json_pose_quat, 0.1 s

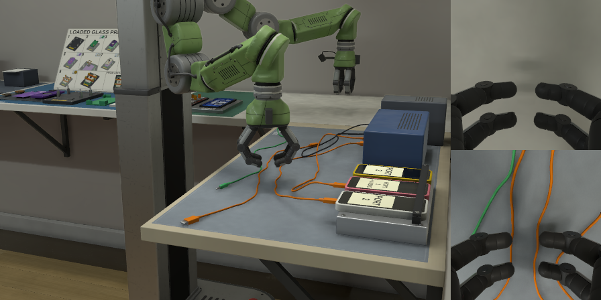R 350 -354 893, 0 1 -100, 93 36 0, 26, tips 19 -21 130, 18 21 131, -18 21 131, -18 -21 131. L 364 441 920, 0 0 -100, -1 100 0, 18, tips 18 16 130, 18 -17 130, -18 -17 130, -18 17 130. Base. Camera 714 -1482 1251, -37 89 -26, 93 38 -2
{"right": {"position": [0.350, -0.354, 0.893], "rotation": [0.003, -0.567, -0.824, -0.005], "gripper": 0.026, "thumb": [0.019, -0.021, 0.130], "index": [0.018, 0.021, 0.131], "middle": [-0.018, 0.021, 0.131], "ring": [-0.018, -0.021, 0.131]}, "left": {"position": [0.364, 0.441, 0.920], "rotation": [0.000, 0.003, -1.000, 0.002], "gripper": 0.018, "thumb": [0.018, 0.016, 0.130], "index": [0.018, -0.017, 0.130], "middle": [-0.018, -0.017, 0.130], "ring": [-0.018, 0.017, 0.130]}, "base": [0.000, 0.000, 0.000]}

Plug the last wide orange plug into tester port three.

{"right": {"position": [0.337, -0.410, 0.890], "rotation": [0.001, -0.640, -0.769, 0.000]}, "left": {"position": [0.365, 0.440, 0.920], "rotation": [0.001, 0.003, -1.000, 0.001], "gripper": 0.017}}
